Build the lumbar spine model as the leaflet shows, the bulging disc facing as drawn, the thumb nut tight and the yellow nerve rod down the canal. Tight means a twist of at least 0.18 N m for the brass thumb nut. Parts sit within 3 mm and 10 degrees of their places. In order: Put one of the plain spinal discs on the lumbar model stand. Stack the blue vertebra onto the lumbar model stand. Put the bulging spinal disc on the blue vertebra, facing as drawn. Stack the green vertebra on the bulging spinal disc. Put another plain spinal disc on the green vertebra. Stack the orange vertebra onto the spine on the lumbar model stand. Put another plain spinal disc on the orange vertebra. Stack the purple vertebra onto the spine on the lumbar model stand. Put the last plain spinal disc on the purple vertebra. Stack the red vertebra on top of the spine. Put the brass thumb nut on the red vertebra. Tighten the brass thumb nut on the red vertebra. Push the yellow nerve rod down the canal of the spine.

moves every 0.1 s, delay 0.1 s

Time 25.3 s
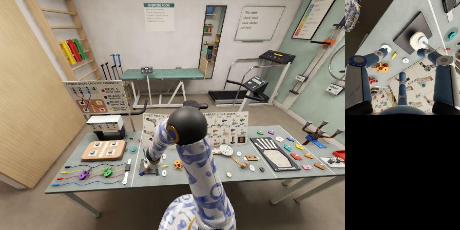C537 R478676352490595531459468585075t500455647i539523647m461523647e514545302

R562500502500472492500
R562503503500472490500
R561506503499472488500
R560507503499472487500
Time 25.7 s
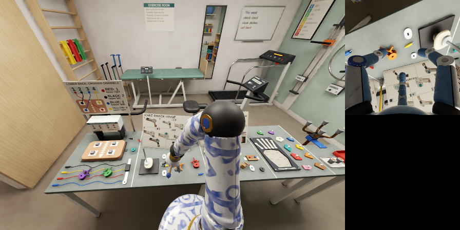C537 R504676353490596526425475562076t500454647i540523647m460523647e536544305

R561508503498473488500
R561508503498473488500
R561510504498472489500
R560513504498471490500
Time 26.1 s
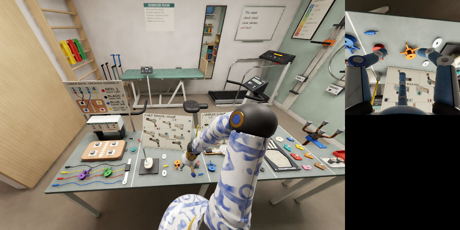C537 R530680353497598520404491527076t500454647i540523647m460523647e555548306

R560516503497471492500
R559517504498472493500
R557518504498472494500
R553518503498474495500
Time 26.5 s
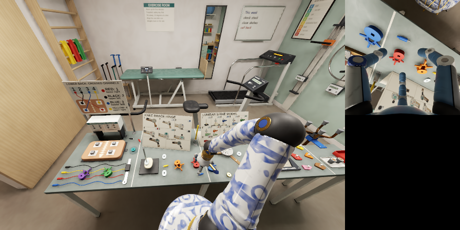C537 R552686354499599515400501491076t500454647i540523647m460523647e570554305

R544515503499478496500
R533511502500484497500
R517506501500491497500
hold
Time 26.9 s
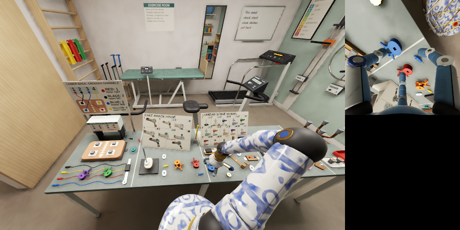C537 R572693355500599512409505459076t500454647i540523647m460523647e586564301

hold
R500499500
R501501500500501500500e504503499
R503510502500502500500e505509505
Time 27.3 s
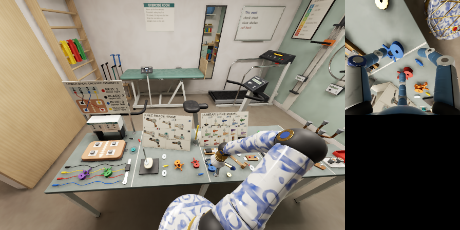C537 R572693355501599512409506458076t500454647i540523647m460523647e585564301

R504520503500503500500
R503522503
R501518502500501500500
R500514500
